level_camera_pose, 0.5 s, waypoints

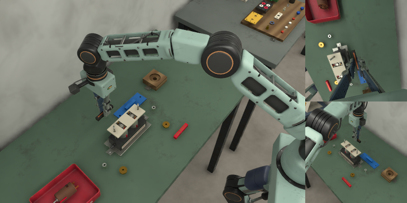R -165 856 635, 0 100 0, -78 0 62, 12. Base. Camera 1841, 0 79 62, 100 -1 0
R459714409500600500422500562012 B500500500

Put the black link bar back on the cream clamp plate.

R475706405501600500422500563006
